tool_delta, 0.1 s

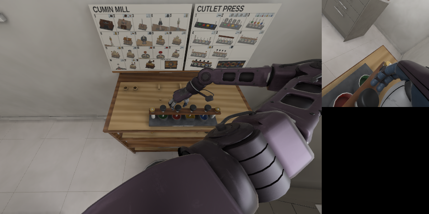R 90 466 301, 0 100 0, -98 0 -18, 47, tips 12 9 104, 20 69 105, 5 68 105, -9 34 50, -19 34 45. Base. Head -30 57. Camera 610, 0 84 54, 100 0 0

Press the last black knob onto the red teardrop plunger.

R500500500500500500501t500500500i500500500m500501500r500500504l500499503 B500500500
